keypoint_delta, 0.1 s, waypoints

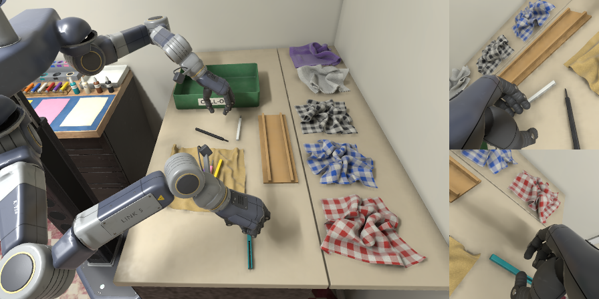R 11 594 349, 0 100 0, 100 0 -2, 11, tips 18 28 106, 18 65 108, 6 44 74, -10 40 66, -22 40 59. L -59 564 777, -1 100 0, -98 -1 18, 31, tips 15 -24 125, 21 -69 125, 4 -70 125, -12 -70 121, -28 -72 109. Base. Camera 641, -5 70 72, 100 7 0

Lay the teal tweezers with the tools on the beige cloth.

R505511491504500500495500499t500500500i500500500m500500499r500500500l500500500 L499500500498500501506500499t500500500i500499500m500500500r500501500l500500500 B500500500
